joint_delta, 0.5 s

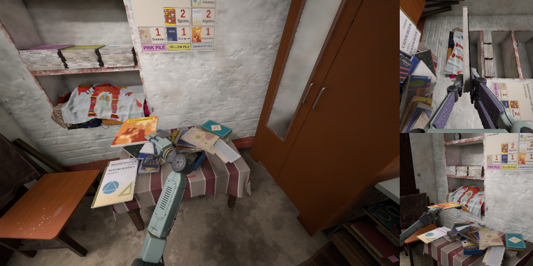R joints -63 33 67 118 38 -74 38, 814 237 369, 71 70 -4, 3 2 100, 12. Torso joints 620. Base. Head 0 36. Camera 244 0 816, 81 0 -59, 0 -100 0

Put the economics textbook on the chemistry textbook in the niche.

R542596416613419355595488
